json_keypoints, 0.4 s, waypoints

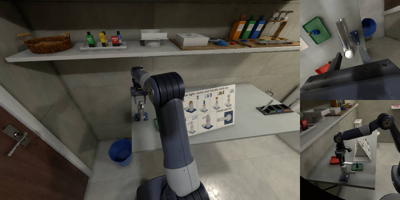R 597 84 162, -1 0 -100, 8 100 0, 54. Base. Head -12 40. Camera 25 136 667, 74 -16 -65, -21 -98 0
{"arm": {"points": [598.0, 84.9, 281.7, 593.6, 47.6, 161.8, 599.7, 121.4, 161.5]}, "base": [0.0, 0.0, 0.000], "head": [-0.210, 0.705]}

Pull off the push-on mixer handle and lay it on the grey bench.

{"arm": {"points": [597.3, 84.6, 274.8, 593.4, 47.5, 154.9, 599.4, 121.2, 154.7]}, "base": [0.0, 0.0, -0.001], "head": [-0.212, 0.705]}
